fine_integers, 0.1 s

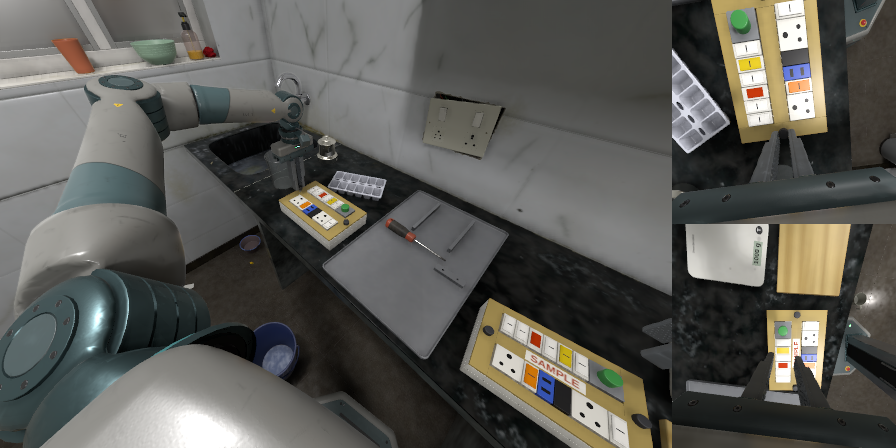R 466 -288 1036, 1 6 -100, -97 23 0, 37. L 607 524 918, 0 0 -100, -98 21 0, 17. Base. Camera 123 45 1388, 59 39 -71, 55 -84 0
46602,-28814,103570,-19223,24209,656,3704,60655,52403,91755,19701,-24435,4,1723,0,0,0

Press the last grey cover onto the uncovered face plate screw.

46588,-28819,103570,-19228,24213,651,3704,60776,52514,90724,19705,-24466,-13,0,-4,-7,-5
